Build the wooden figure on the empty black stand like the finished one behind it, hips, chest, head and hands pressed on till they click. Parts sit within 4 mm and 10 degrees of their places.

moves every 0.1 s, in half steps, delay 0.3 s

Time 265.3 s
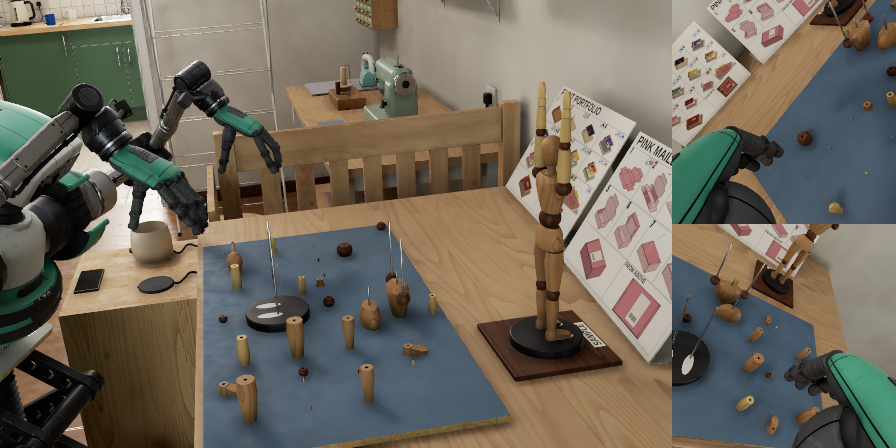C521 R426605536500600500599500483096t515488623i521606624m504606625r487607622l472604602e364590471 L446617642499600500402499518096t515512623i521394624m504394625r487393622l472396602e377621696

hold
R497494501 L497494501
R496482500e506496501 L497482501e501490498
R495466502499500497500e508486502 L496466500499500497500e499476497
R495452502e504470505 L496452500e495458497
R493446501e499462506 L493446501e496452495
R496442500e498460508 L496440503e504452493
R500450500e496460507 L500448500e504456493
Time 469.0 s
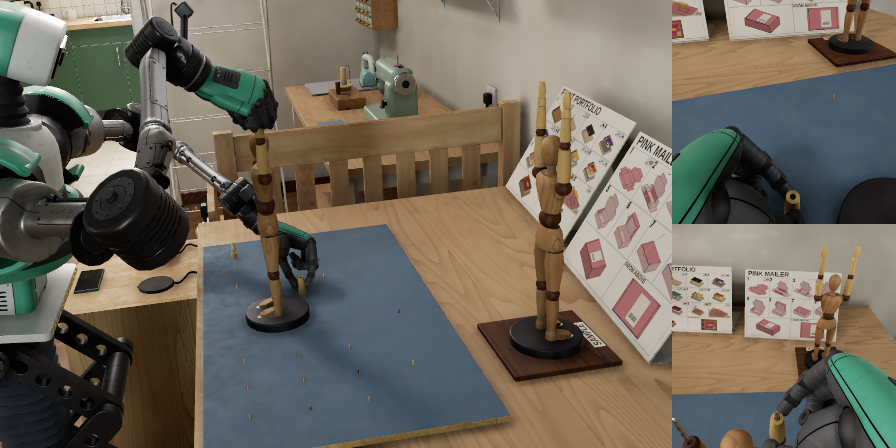C521 R464571556510582557599499483012t515528624i515566625m506544574r490541565l479539559e439576459 L473662591509581443401499483002t515467624i516442625m506456570r490460561l479461555e384597669

R498494483 L500484500m500500497r500499498l500499499
R494490465t500494500i500506500 L500464500
R486484445t500488500i500511500 L498440499m500500499r499498500l500499500
R467478433t500483500i500516500 L496418500
R442472426501500503500t500482500i500518500 L496400500
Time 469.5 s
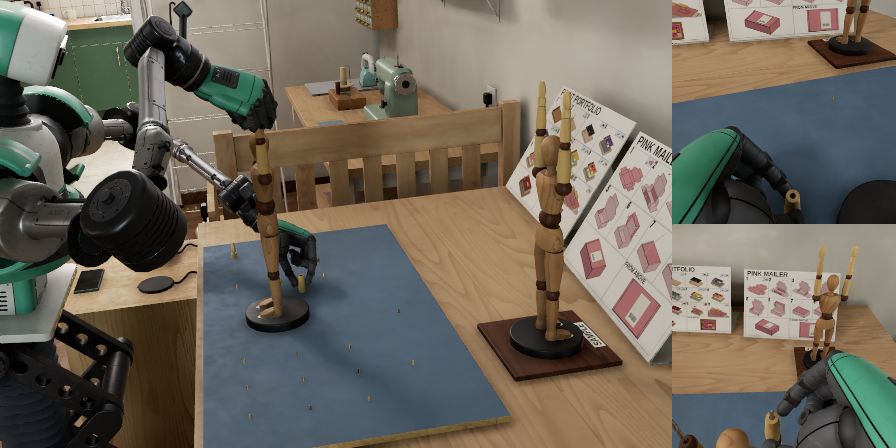C521 R464570553511582557599499483013t515527624i515567625m506544574r490541566l479539559e438576456 L473658591509581443401499483003t515467624i516442626m506456566r491459558l479460553e384596670

R424472435t500487500 L493390501e485456510
R416474449t500492500 L491388500500498500500t501494498e486456509
R427480466 L488388501t501492498i501507498r500500499l500500499
R448488479 L487388500t501491497i501509497m500499499r500499498l500499499
R472496490 L487388500t501490497i501510496m500499498l500499498
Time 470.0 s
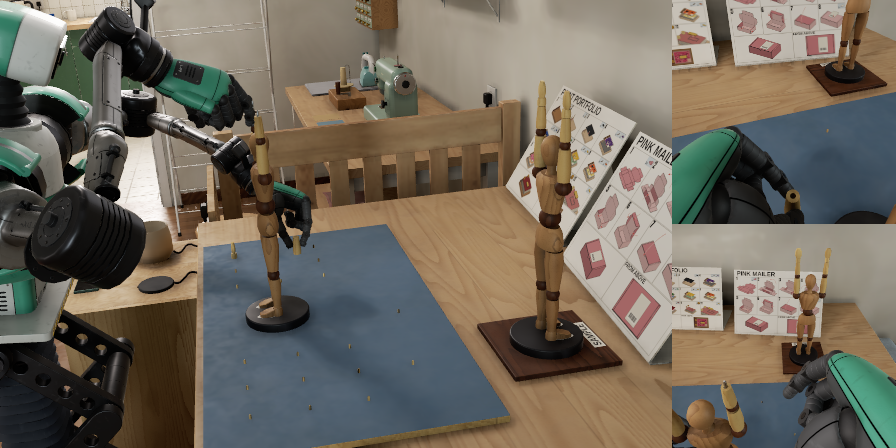C521 R450564536510581557599500483045t515506624i515588625m506544574r490541566l479539559e428574443 L472634591510582443402500483003t515467624i516442626m506456565r490458559l479459553e380586672

R488498496 L487388500500498500500t502489497i502511496r500499498
L485390499t502488496i502512495
L483388498i502512496m500500499e502464496
L481388497e506460494
L480388494502500501500i502511496
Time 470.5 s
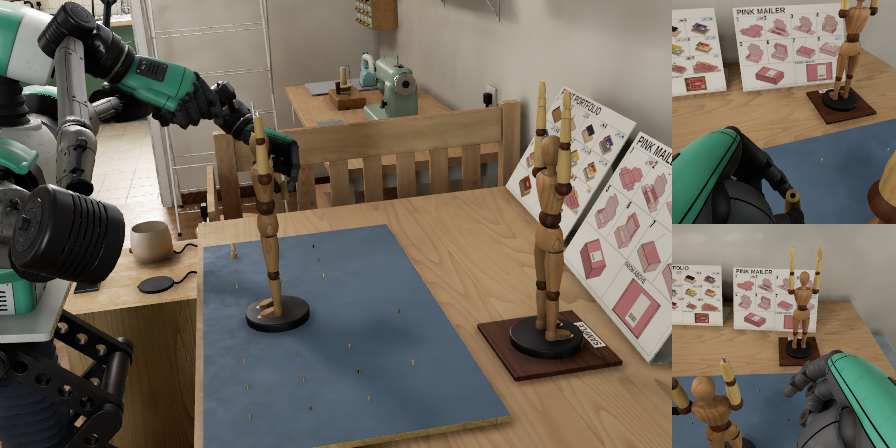C521 R442563533510582557599500483047t515504624i515589625m506544574r490541566l479539559e425573441 L469606591511582443402500481003t516466624i516442625m506455564r490457556l478458551e378579673

R500500500 L479390489
L480390487t501490497i502510496
L481392481t501489497i502511496
L482396475t500490497i501510497
L486410466499502502500t500494498i500506498e531454476
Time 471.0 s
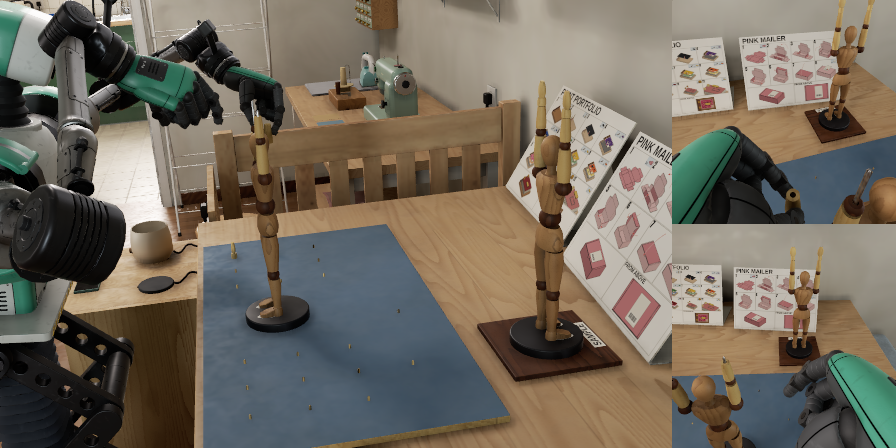C521 R442563533510582557599500483047t515504624i515589625m506544574r490541566l479539559e425573441 L464578589511582444402500481003t516466624i516442625m506455563r490457556l478458551e380570671

L491432457500504500500m500500501
L497460458500504500500i501506498r500500501l501500501
L501484464t501495499i501505499m500501502l501501501
L500498478r500501502l501501502
Lm500501502
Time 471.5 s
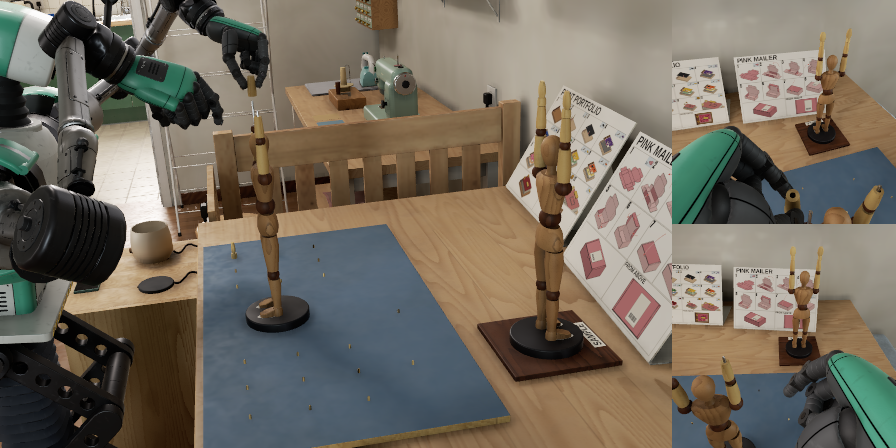C521 R442563533510582557599500483047t515504624i515589625m506544574r490541566l479539559e425573441 L460559580509583444402499482003t516467624i516442625m506455564r490457556l478458551e388560666

Lt500495499
hold
hold
L500506500500500496500
L501512503500500491500
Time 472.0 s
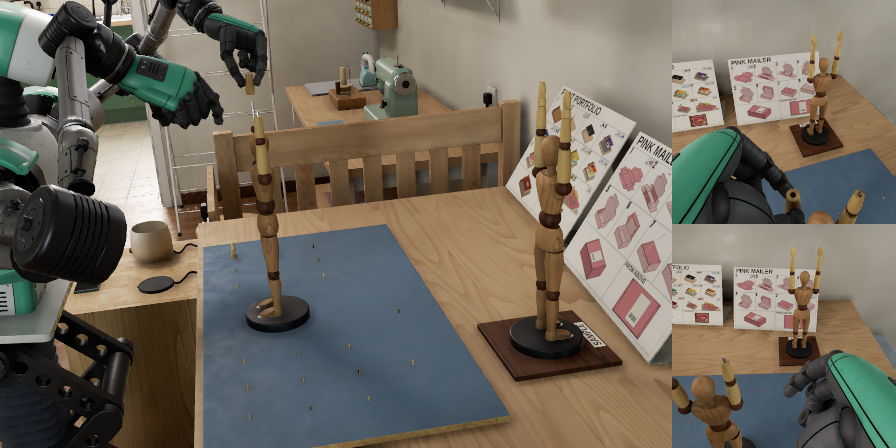C521 R442563534510582557599500483047t515504624i515589625m506544574r490541566l479539559e425573441 L460558578509582444402499483003t516467624i516442626m507456566r490458558l479459553e390559664

L499516502
L499516502
L500518500
L500522500
L500536500
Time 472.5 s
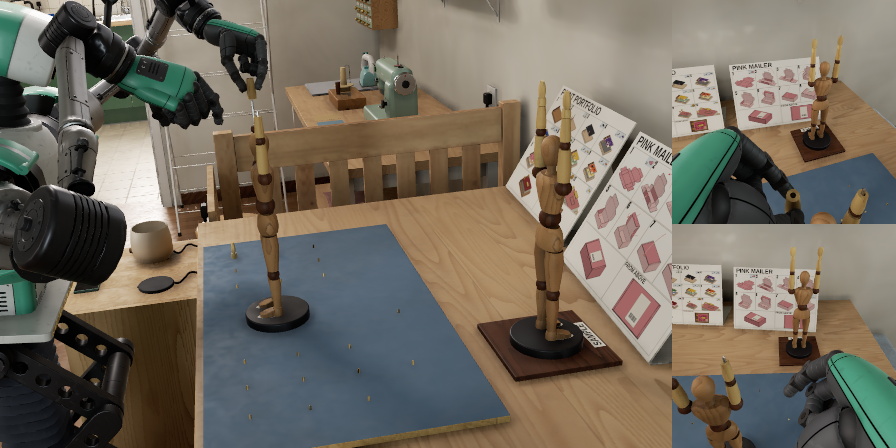C521 R442563534510582557599500483047t515504624i515589625m506544574r490541566l479539559e425573441 L461561578513582444402503483003t516467624i516441626m507456566r490458558l479459553e388561666

L498548499
L500544500
L500530500t500496499i500504499
L500516500t500499500i500501500
Lt500501500i500499500
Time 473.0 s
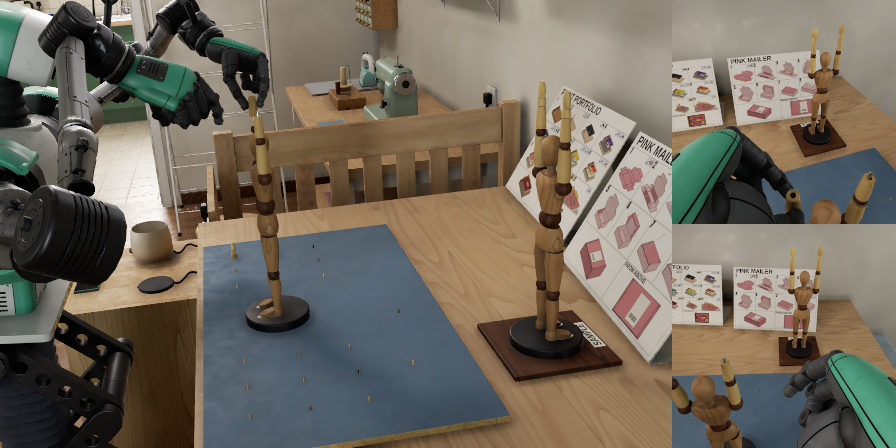C521 R442563533510582557599500483047t515504624i515589625m506544574r490541566l479539559e425573441 L461570578512582444402503483003t516467624i516441626m507456566r490458558l479459553e387565668

Lt500502500i500499500
Lt500502500i500498500
Lt500503500i500497500
Lt500505500i499494500m500500501r500500501l500500501
Lt500503500m500499503r500500503l500500503
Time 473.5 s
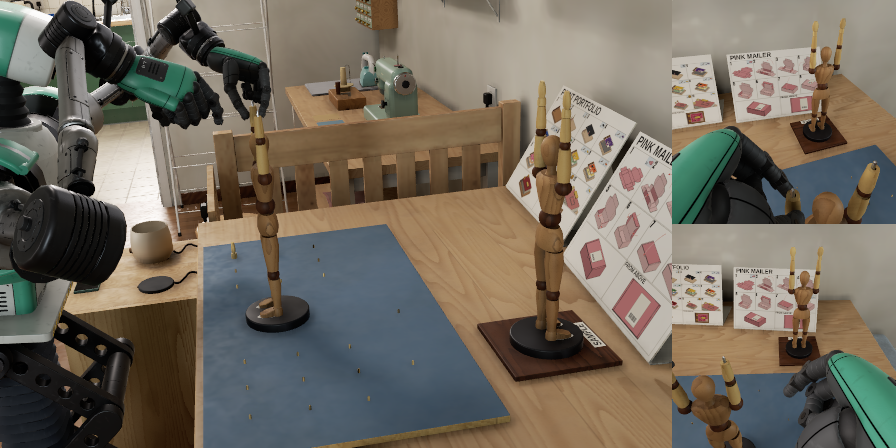C521 R442563533510582557599500483047t515504624i515589625m506544574r490541566l479539559e425573441 L461572578512582444402503483006t515469624i516440626m507456566r490458558l479459553e387566668

Lm500499504r500500504
Lm500499504l500500503
Lm500500502
Lm500500502r500500502l500500502
Lm500500502
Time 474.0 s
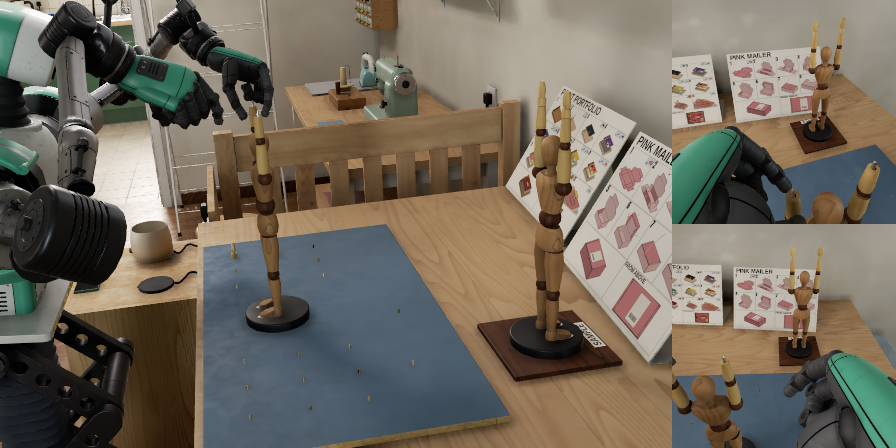C521 R442563533510582557599500483047t515504624i515589625m506544574r490541566l479539559e425573441 L461572578512582444402503483013t515472624i515434626m507455570r490458562l478459556e387566668

Lr500500502
Lm499500502r500501501l500501501
Lr500501501
Lr500501501
Lm500501501l501501501
L499498506
L497494514r500500501
L495492527m500500501e477500510
L492488537
L491490547502500501500t500501500i500499499
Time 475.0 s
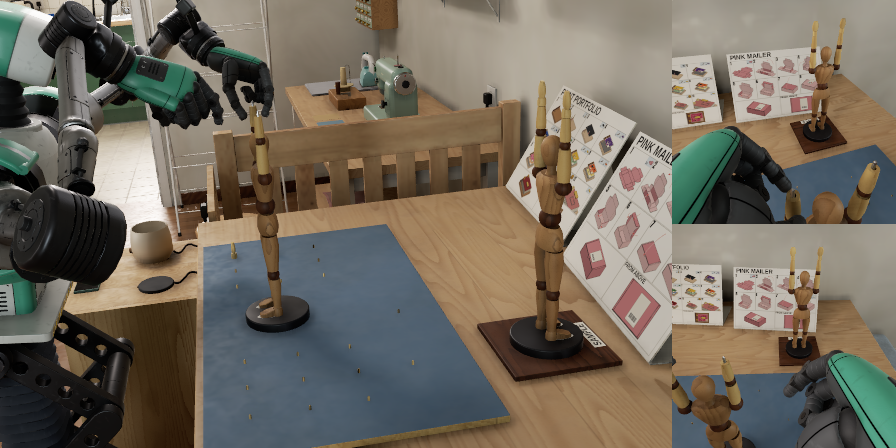C521 R442563533510582557599500483047t515504624i515589625m506544574r490541566l479539559e425573441 L461572579512582444402503483012t515472624i515434626m506456574r490459566l479461560e386566669

L491500552505500503500
L494520558510502503500
L497544566512502504500
L497568571514500503500
L496582568516500504500
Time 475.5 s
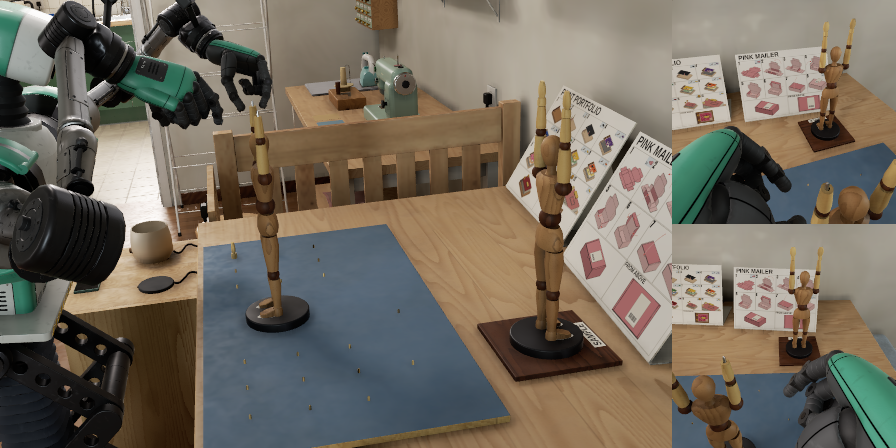C521 R442563533510582557599500483047t515504624i515589625m506544574r490541566l479539559e425573441 L459571589512583446402503483013t515473624i515433625m506456575r490459566l479461560e378568672

L496588563516500504500
L495592561516500504500
L494594558516500504500
L493594555516500504500
L492594554516500504500
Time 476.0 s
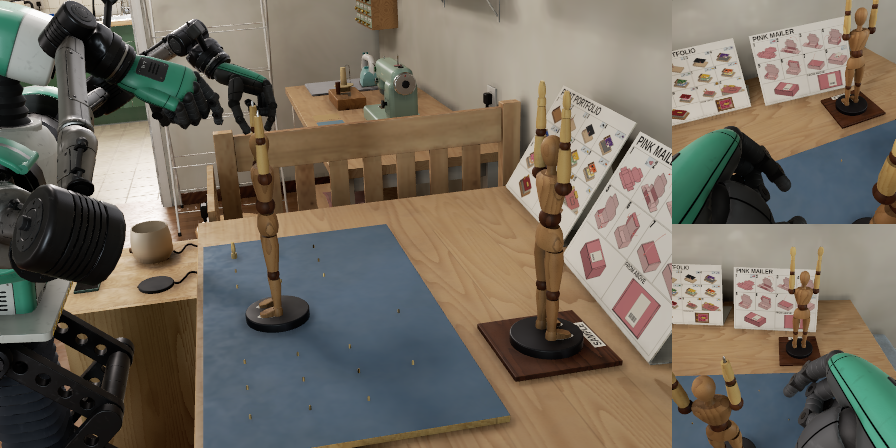C521 R442563534510582557599500483047t515504624i515589625m506544574r490541566l479539559e425573441 L458590606509589456401502484014t515473624i515433625m506456575r490459566l479461560e365576676

L489594555516500504500
L488592557516500504500
L488592557516498504500
L488592557516498504500
L486592556516500504500
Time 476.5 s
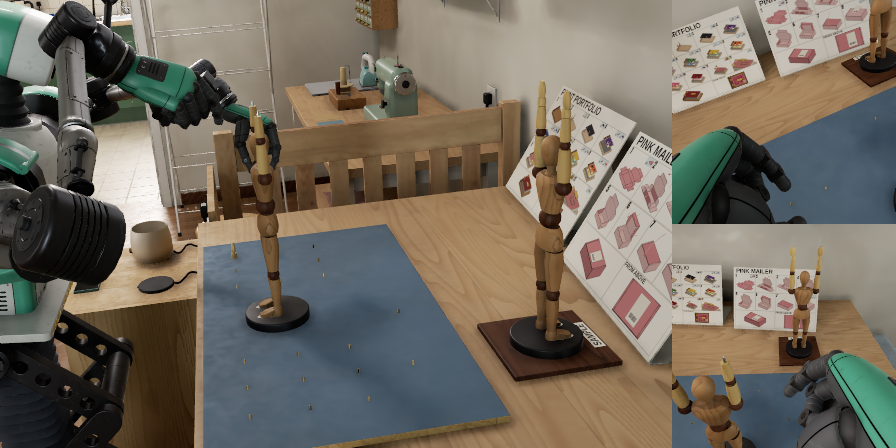C521 R442563533510582557599500483047t515504624i515589625m506544574r490541566l479539559e425573441 L456614621506595469401501485014t515473624i515433625m506456575r490459566l479461560e355581677

L487592559516500504500
L488592557514500503500
L492588554511500501500
L495578547509500500500
L498560538506500501500
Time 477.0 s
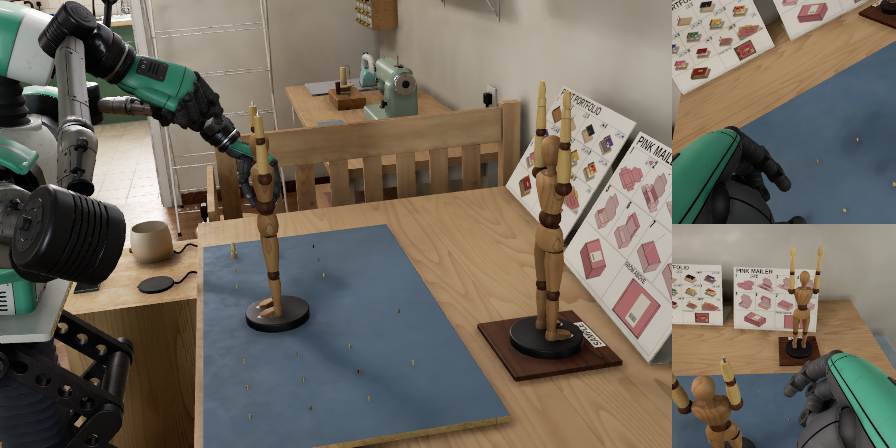C521 R442563533510582557599500483047t515504624i515589625m506544574r490541566l479539559e425573441 L453637636503598481401500484014t515473624i515433625m506456575r490459566l479461560e349583676

L499540524
L498522512502500501500
hold
hold
hold
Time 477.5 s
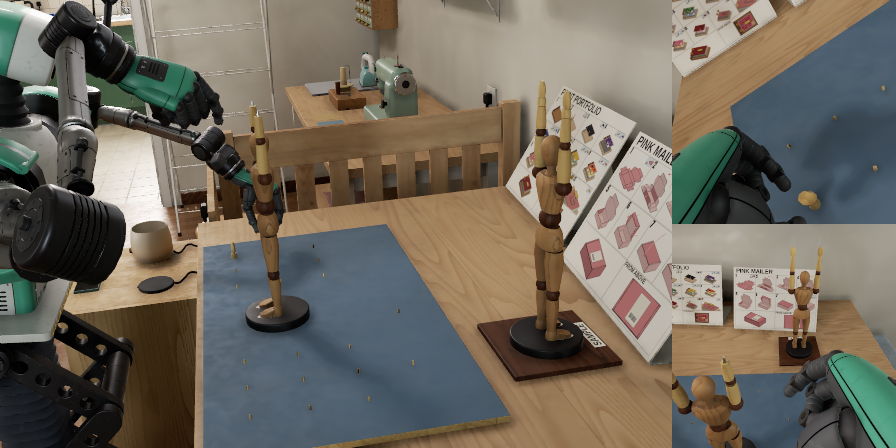C521 R442563534510582557599500483047t515504624i515589625m506544574r490541566l479539559e425573441 L452653646502599487401499484014t515473624i515433625m506456575r490459566l479461560e349584676

L507504495500498500500
L515512490
L516526486500498500500
L515534488t500497500i500501500
L509534491t500496500i500503501
L505524496t500496500
